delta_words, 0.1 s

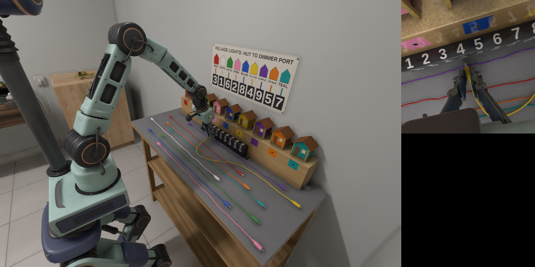R 68 547 864, 28 94 20, 61 -1 -79, 11. Base. Camera 598, 1 53 85, 100 -2 0

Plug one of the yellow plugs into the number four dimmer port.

R right 8 up 1 away 5 tipaway 0 close 11 B500500500
